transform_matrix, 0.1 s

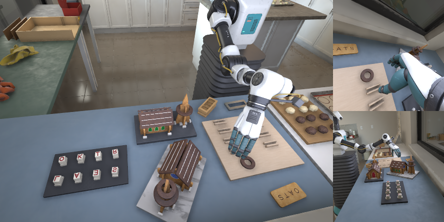R 703 -317 112, 2 2 -100, 77 -64 0, 80, tips 15 -1 125, 21 95 126, 4 94 125, -12 95 122, -28 96 107. Base. Camera 998 -679 624, -69 17 -70, 20 98 4
matrix: 0.641 0.768 0.018 0.703 0.767 -0.641 0.021 -0.317 0.028 0.001 -1.000 0.112; gripper: 0.080; thumb: 0.015 -0.001 0.125; index: 0.021 0.095 0.126; middle: 0.004 0.094 0.125; ring: -0.012 0.095 0.122; little: -0.028 0.096 0.107
base: 0.000 0.000 0.000

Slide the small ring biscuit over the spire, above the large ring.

matrix: 0.624 0.781 0.015 0.723 0.781 -0.624 0.000 -0.285 0.009 0.012 -1.000 0.080; thumb: 0.015 0.000 0.125; little: -0.028 0.096 0.106
